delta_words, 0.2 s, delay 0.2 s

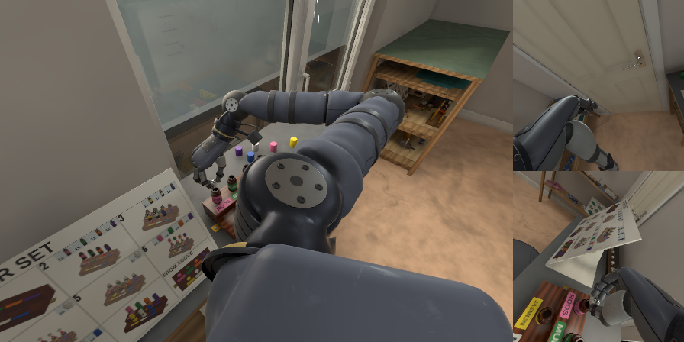R -123 476 418, 0 100 0, -80 0 -59, 11, tips 15 33 124, 24 59 125, 6 59 125, -10 42 56, -22 42 51. L -452 149 -305, 0 100 0, 97 0 -22, 96, tips 15 12 123, 21 -106 124, 4 -106 125, -13 -107 122, -28 -104 102. Base. Head -77 46. Camera 624, 0 72 69, 100 0 0

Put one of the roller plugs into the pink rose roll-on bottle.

R right 1 down 12 away 1 close 11t503532486i497485494m500483491r500501500l501500500 L right 0 B500500500 E500500
